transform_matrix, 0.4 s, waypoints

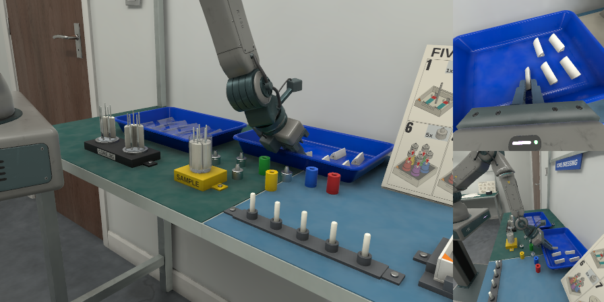R 676 -72 19, 70 6 -72, 7 -100 -1, 11. Base. Camera 71 -678 304, 53 79 -31, 83 -56 2
matrix: 0.714 0.074 0.697 0.676 0.045 -0.997 0.059 -0.072 0.699 -0.011 -0.715 0.019; gripper: 0.011
base: 0.000 0.000 0.000

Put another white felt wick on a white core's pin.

matrix: 0.605 -0.279 0.746 0.653 -0.336 -0.939 -0.079 -0.045 0.722 -0.203 -0.661 0.081; gripper: 0.010
